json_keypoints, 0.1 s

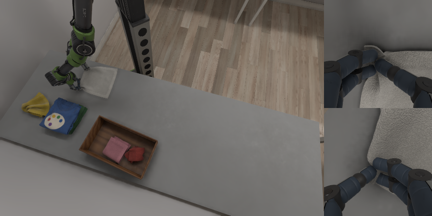R 329 -37 817, 1 6 -100, -6 100 6, 0, tips 0 -10 145, 12 2 145, -12 2 145. L 445 76 806, 1 1 -100, -73 -69 -1, 0, tips 0 5 141, 12 -9 145, -12 -9 145. Base. Camera 179 865 1835, -18 -29 -94, -86 51 1
{"right": {"points": [328.0, -44.9, 936.5, 329.5, -47.1, 816.1, 328.3, -27.2, 817.4], "thumb": [0.0, -9.9, 144.6], "index": [11.5, 2.0, 145.2], "middle": [-11.5, 2.4, 145.0]}, "left": {"points": [443.6, 74.4, 925.8, 437.6, 68.7, 805.6, 452.2, 82.5, 805.9], "thumb": [0.0, 4.7, 140.7], "index": [11.5, -8.8, 144.9], "middle": [-11.5, -8.6, 144.6]}, "base": [0.0, 0.0, 0.000]}

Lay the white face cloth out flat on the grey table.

{"right": {"points": [329.7, -43.0, 937.1, 331.3, -47.6, 816.8, 330.1, -27.6, 817.6], "thumb": [0.0, 14.6, 130.7], "index": [11.5, -15.2, 135.9], "middle": [-11.5, -14.9, 135.4]}, "left": {"points": [447.0, 73.8, 922.0, 440.4, 68.1, 801.9, 455.0, 81.8, 802.1], "thumb": [0.0, -10.1, 132.5], "index": [11.5, 6.1, 137.7], "middle": [-11.5, 5.4, 138.1]}, "base": [0.1, -0.1, 0.000]}
